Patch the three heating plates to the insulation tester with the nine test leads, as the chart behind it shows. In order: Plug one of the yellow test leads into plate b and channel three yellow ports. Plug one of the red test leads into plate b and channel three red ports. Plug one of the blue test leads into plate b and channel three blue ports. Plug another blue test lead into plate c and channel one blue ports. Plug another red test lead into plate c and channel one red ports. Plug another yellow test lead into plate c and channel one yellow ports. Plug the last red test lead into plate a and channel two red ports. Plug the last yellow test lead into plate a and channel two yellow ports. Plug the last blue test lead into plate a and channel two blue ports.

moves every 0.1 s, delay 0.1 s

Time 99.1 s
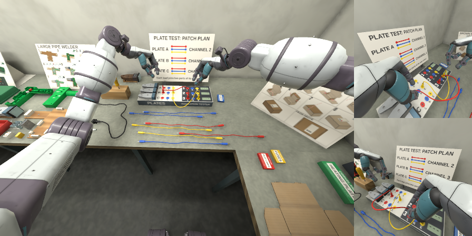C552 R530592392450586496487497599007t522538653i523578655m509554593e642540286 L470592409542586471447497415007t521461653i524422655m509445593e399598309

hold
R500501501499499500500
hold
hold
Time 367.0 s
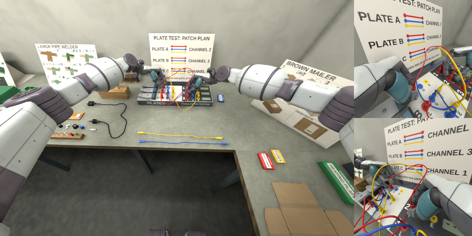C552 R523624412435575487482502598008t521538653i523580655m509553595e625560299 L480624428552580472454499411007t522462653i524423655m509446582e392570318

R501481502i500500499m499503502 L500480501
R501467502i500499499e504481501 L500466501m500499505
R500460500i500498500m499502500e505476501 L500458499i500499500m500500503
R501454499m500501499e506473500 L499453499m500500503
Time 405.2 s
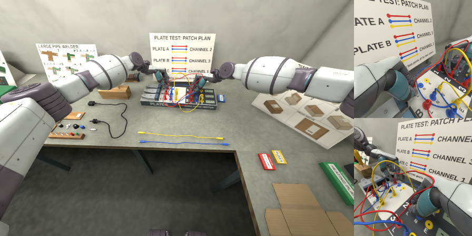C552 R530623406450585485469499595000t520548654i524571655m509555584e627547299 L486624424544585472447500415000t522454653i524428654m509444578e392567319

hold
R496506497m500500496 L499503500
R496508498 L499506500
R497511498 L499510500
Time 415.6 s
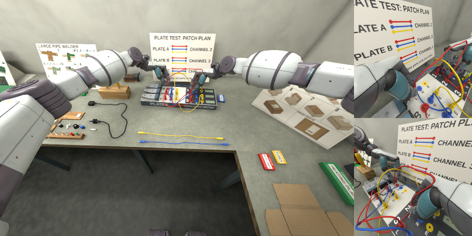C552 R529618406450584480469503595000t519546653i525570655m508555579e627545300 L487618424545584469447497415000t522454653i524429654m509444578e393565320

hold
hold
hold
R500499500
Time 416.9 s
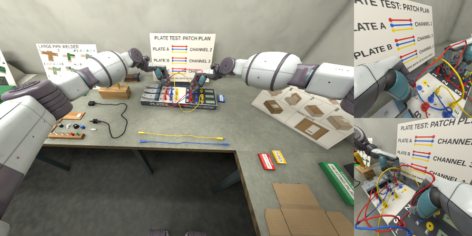C552 R529620406449584480469504595000t519546653i525570655m508555579e627546300 L487621424545584469447497415000t522454653i524429654m509444578e393566320

L500505500
hold
hold
hold
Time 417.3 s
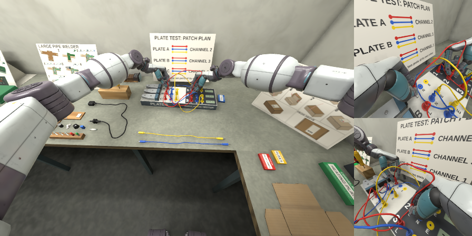C552 R529621406449584481469504595000t519546653i525570655m508555579e627547300 L487622424545584469447497415000t522454653i524429654m509444578e394567320

L500501500
hold
hold
L501502500
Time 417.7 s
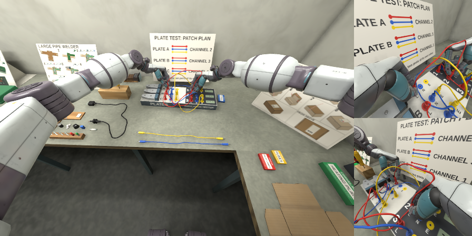C552 R529621406449584481469504595000t519546653i525570655m508555579e627547300 L487622424545584469447497415000t522454653i524429654m509444578e394567320

Le500497502
hold
hold
L500501500
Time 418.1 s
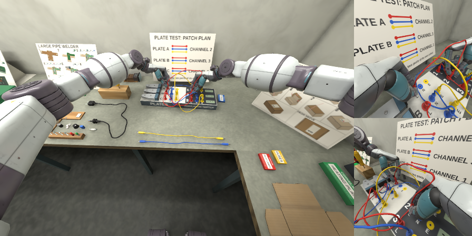C552 R529621406449584481469504595000t519546653i525570655m508555579e627547300 L487622424545584469447497415000t522454653i524429654m509444578e394565320

R500501500
R500504500 L500503500
R500506500 L500506500
R500506500
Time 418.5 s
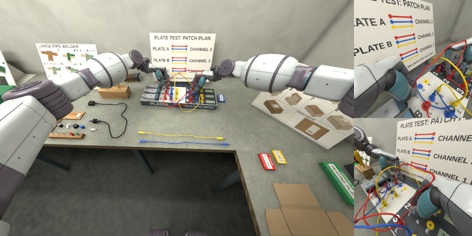C552 R529621406449584481469503595000t519546653i525570655m508555579e627547300 L487622424545584469447497415000t522454653i524429654m509444578e394566320

hold
hold
L501502500
hold
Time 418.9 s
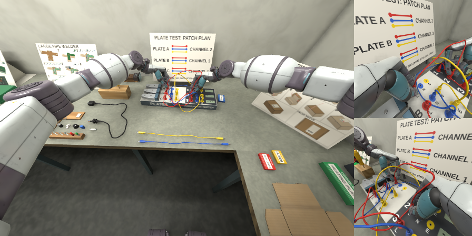C552 R529622406449584481469503595000t519546653i525570655m508555579e627548300 L486623424545584469447497415000t522454653i524429654m509444578e394566320

R500504500 L501504500
R500508501 L500508500
R500512500e497503502 L500512500
R500514500 L500515501
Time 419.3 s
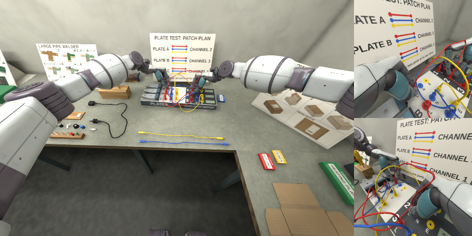C552 R529623407449584481469503595000t519545653i525570655m508555579e626548301 L486624425546584469447498415000t523454653i524429654m509444578e394567321

R500515500 L500515501
L500515501499500501500
hold
R500510500
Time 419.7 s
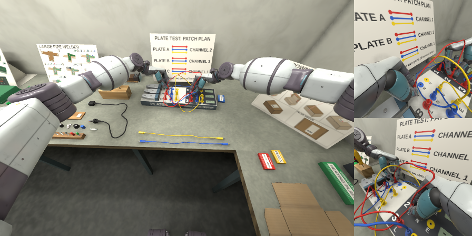C552 R529624407449584481470503595000t519545653i525570655m508555579e626549301 L486626425546584469447498415000t523454653i524429654m509444578e395568321

hold
R500509500 L501509500
R500503500 L501504500
R499497500 L501498500
R499496500 L501498500
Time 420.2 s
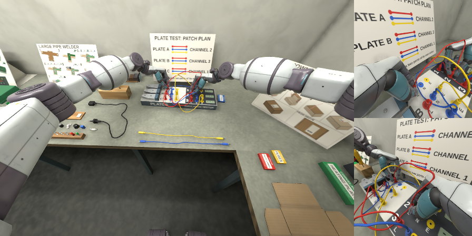C552 R529624406449584481469503595000t519545653i525570655m508555579e626548300 L486625424545584469447497415000t523454653i524429654m509444578e394567320

hold
L501498499
hold
hold
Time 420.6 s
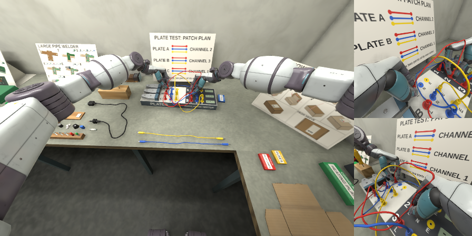C552 R529624406450584481469504595000t518545653i525570655m508555579e626548300 L486625424545584469447497415000t522454653i524429654m509444578e394567320

Rt506522492i504478491 Lt502488496i502511496
Rt504511497i501489496m500501504 Lt501500500i500501500
Rt503498500i499503499m500500507 Lt500501500i500499500
Rt503493501i498507500m500497511
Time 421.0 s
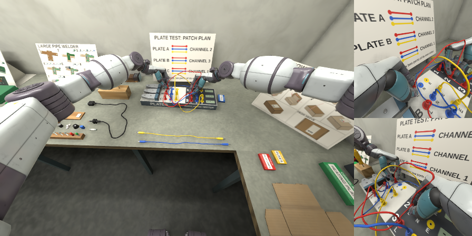C552 R529623406449584481469504595000t519543653i525572655m509555585e626548300 L487625424545584469447497415001t522457653i524427655m509444578e394567320

Rt503493501i498507500 Lt501500500i500500499
Rt502494500i498507500m500499507 Lt501500500i500499500
Rt500498500m500501505 Lt501503500i500497500
Rm500502505
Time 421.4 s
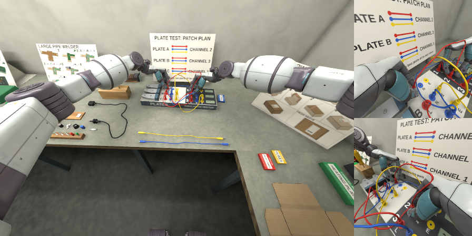C552 R529623406449584481469503595008t522537653i523579655m509553593e626548300 L487624424545584469447497415003t522458653i524425654m509444578e394567320

Rt500501500m500503503
Rm500502502 Lt499502500m500502504
Lt499502500m500501504
Ri499500501m500501500 Li499499500m500500507
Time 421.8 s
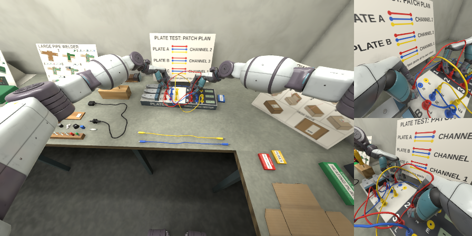C552 R529623406449584481469503595008t521538653i523580655m509555596e626548300 L487624424545584469447497415006t522461653i524423654m509445582e394567320

R504498500m500501499 L500496501m500500505
R512494500i500499500 L500487501m500503506
R520490500m499500499 L500476500m500502505
R527489499i500499500m499500498e513496490 L500469499m500501504e494483502
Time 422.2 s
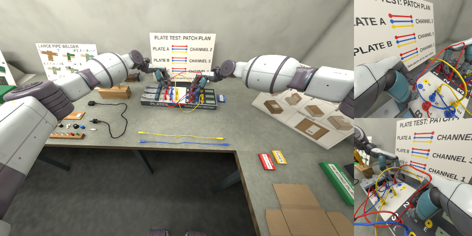C552 R533621405450584481469504595008t521538653i523579655m508556595e629547298 L487620424545584469447497415006t522461653i523423654m509447589e393565320

R530489498i500499500m500499498e514496488 L500466499e494481502
R532490497e515497487 L500463500m500499502e495480503
R533488498e516498486 L498461499500500501500e493480501
R535485497e516497485 L495461497501499502500m500499502e488478498
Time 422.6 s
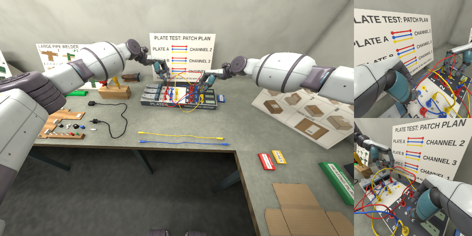C552 R546617404450584481469504595007t521538653i523578655m508555593e635546292 L486605424545584469448497415006t522461653i523423654m509447592e391557321

R536480496e517495484 L489466493502497504500
R537477495e517492483 L483474489503495506500
R534478495e514493486 L481482487503495506500
R529480496e512494487 L483488489503496506500
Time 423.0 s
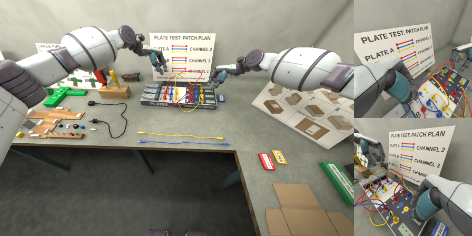C552 R561607402450584481470503595007t521538653i523578655m508555593e641543286 L480593420540589476453497412007t522461653i523423654m509446593e381548317

R520488497e508496491 L488493493502497504500
R510495499 L495498497
hold
hold
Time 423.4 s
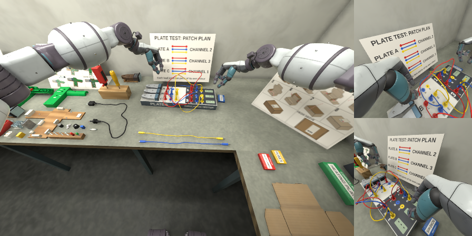C552 R565605401449584481469504595007t521538653i523578655m508555593e644542283 L477593419538590478455497411007t522461653i523423654m509446593e378545315

hold
hold
hold
hold
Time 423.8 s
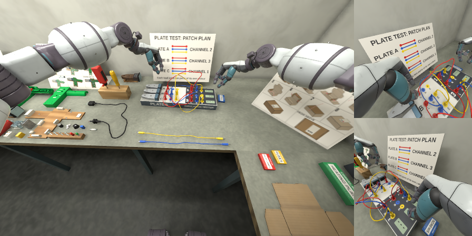C552 R565605401450584481469504595007t521538653i523578655m508555593e644542283 L477592419538590478455497411007t522461653i523423654m509446593e378545315

L500499500
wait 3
Li500499501
Lt499506501i499492502
Lt499521503i498476503
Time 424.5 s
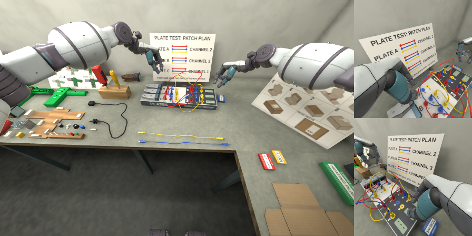C552 R565605401450584481469504595007t521538653i523578655m508555593e644542283 L477592419538590478455497411009t522463653i523420656m509446593e378545315

Lt499537502i498464501
Lt501540498i500463497
Lt501531495i500473495
hold
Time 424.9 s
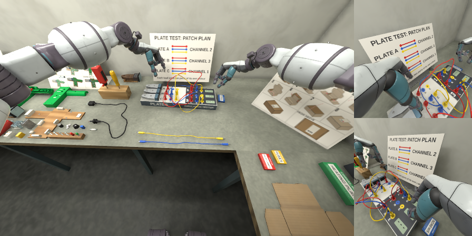C552 R565605401450584481469504595007t521538653i523578655m508555593e644542283 L477592419538590478455497411073t521506654i522378655m509446593e378545315

Lt500508498
hold
hold
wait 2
R500500499 L500501498t500496501i500501500
